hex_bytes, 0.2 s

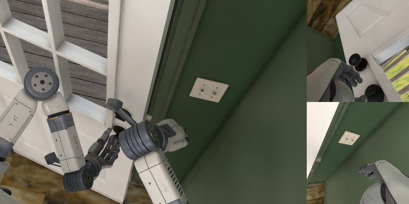R 117 696 319, 0 100 0, 75 0 66, 96, tips 15 -12 123, 21 106 124, 4 106 125, -13 107 122, -28 104 102. L -18 881 430, 39 0 92, -2 -100 1, 26, tips 15 -26 124, 21 -67 125, 4 -67 125, -12 -68 122, -27 -70 109. Camera 2006, 12 83 54, 99 -15 0

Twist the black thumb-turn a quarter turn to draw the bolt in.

80080080080080080000080080080080080080080080080080080080080080080080180F80F7E97F8816BB0800800800800800800800800800800800800800800800
